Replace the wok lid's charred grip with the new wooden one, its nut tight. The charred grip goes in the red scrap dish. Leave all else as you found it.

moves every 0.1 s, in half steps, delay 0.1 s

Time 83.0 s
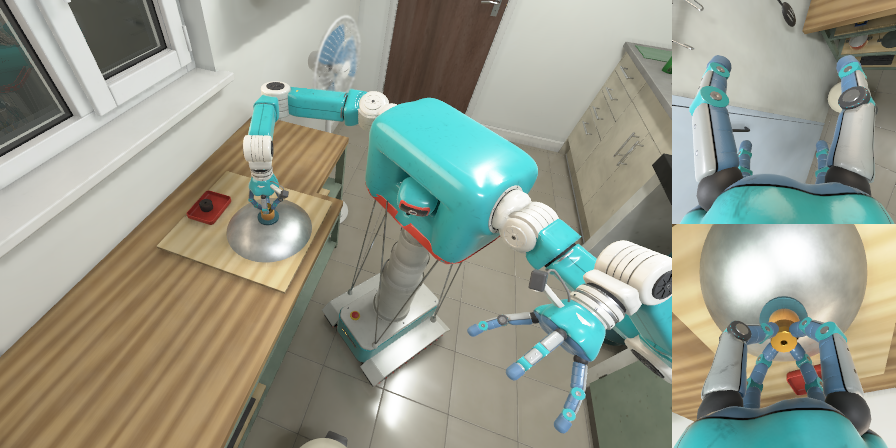C548 R454681429499600500401499515021t500483622i517500621m500517622r483500622e457632501 L567615289429554454449505586126t500573623i573500623m500427623r427500623e657637307

R500500500499620498500
R501500502500620500500t500510494i486500493m500484492r515500492
R501498502500620500500t500504498i495500498m500494498r506500498e500494500
R500496500502602499500t500499500i501500500m500501500r499500500
R500496500500520500500t500498500i502500500m500502500r498500500
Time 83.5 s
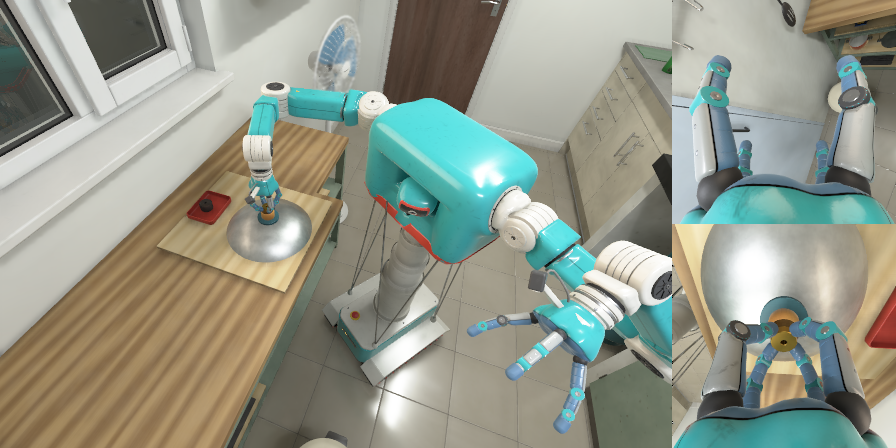C548 R454681429500600500465500594023t500482622i518500622m500518623r481500623e457631501 L567615289429554454449505586126t500573623i573500623m500427623r427500623e656637307

R501496502498432501500t500497500i503500500m500503500r497500500
R501496502498390501500t500496500i504500500m500504500r497500500
R502496499500380500500t500494500i506500500m500505500r495500500
R502498499500380500500t500495500i505500501m500505500
R500498500500380500500e500496500
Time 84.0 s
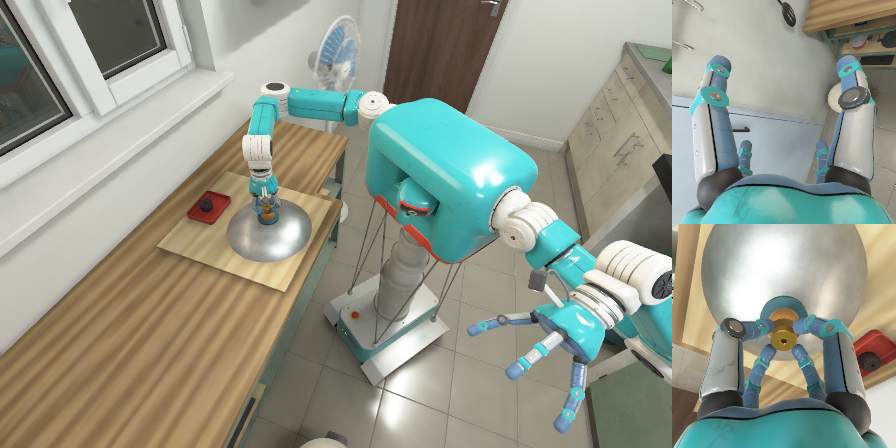C548 R454681429500600500410500543034t500476622i523500622m500523623r477500623e457632501 L567615289429554454449505586126t500573623i573500623m500427623r427500623e656637307

R501498502500380500500t500499501r498500501
R503496501498382501500
R503498501498380501500
R500498500500380500500
R500498500501380502500
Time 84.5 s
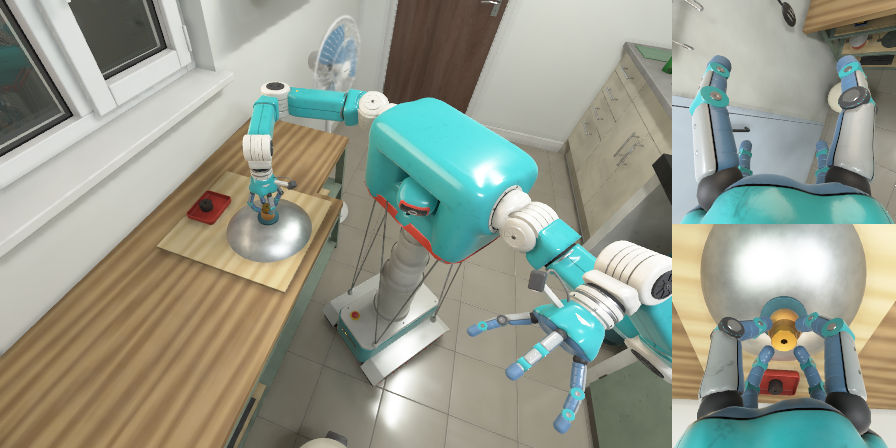C548 R454681429500600500429500430038t500474623i525500623m500526623r474500623e457632501 L567615289429554454449505586126t500573623i573500623m500427623r427500623e657637307

R500496500498380501500e500494500
R501496502500380500500
R501498502500380500500
R502498499500382500500
R502498499498380501500
